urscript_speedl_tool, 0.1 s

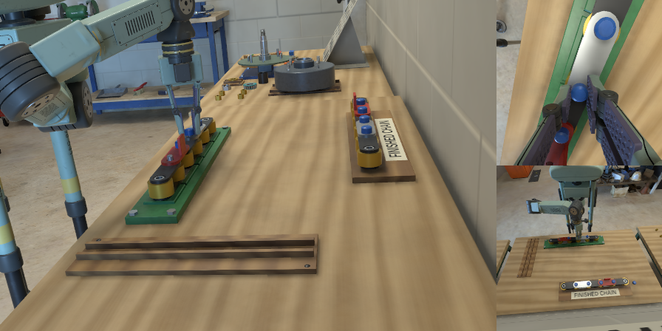R -154 295 1120, 0 100 0, 98 0 20, 19. Base. Camera 380, -3 33 94, 100 9 0

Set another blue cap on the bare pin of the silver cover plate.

speedl(in_tool([-0.003, 0.000, 0.003, 0.00, 0.00, 0.00]), a=5)
rq_move(255)
set_base([0.000, 0.000, 0.00])
